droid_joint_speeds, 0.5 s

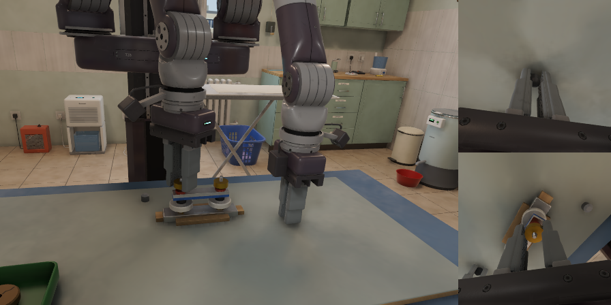R joints -24 46 30 73 0 32 -108, 471 -10 81, -1 0 -100, -75 -66 1, 24. L joints -2 46 53 45 0 35 -87, 513 175 24, 0 0 -100, 100 1 0, 14. Torso joints 838. Base. Camera 952 -72 308, -90 27 -34, 26 96 6

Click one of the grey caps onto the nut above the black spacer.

[0.00, 0.00, 0.00, 0.00, 0.00, 0.01, 2.24, 0.78, 0.00, -0.18, 0.05, 0.11, 0.00, 0.01, 0.00, 1.00, 0.000, 0.000, 0.000, 0.000]
